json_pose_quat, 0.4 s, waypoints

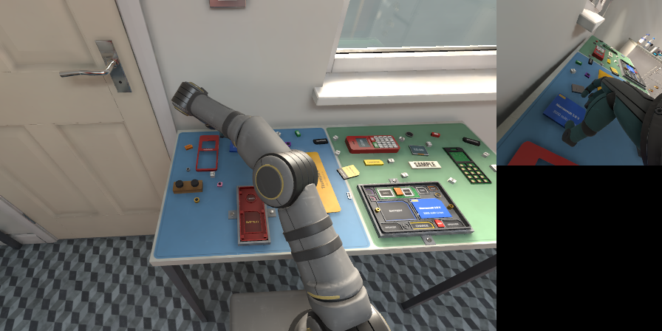R 578 155 831, 29 -4 -96, -10 -99 1, 35, tips 13 7 93, 13 72 94, 6 37 62. Base. Head -3 48. Camera 19 155 1326, 67 -4 -74, -5 -100 0
{"arm": {"position": [0.578, 0.155, 0.831], "rotation": [0.010, 0.988, -0.051, 0.148], "gripper": 0.035, "thumb": [0.013, 0.007, 0.093], "index": [0.013, 0.072, 0.094], "middle": [0.006, 0.037, 0.062]}, "base": [0.000, 0.000, 0.000], "head": [-0.053, 0.839]}

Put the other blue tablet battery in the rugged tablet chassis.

{"arm": {"position": [0.579, 0.154, 0.828], "rotation": [0.009, 0.987, -0.051, 0.149], "gripper": 0.036, "thumb": [0.013, 0.006, 0.093]}, "head": [-0.056, 0.839]}
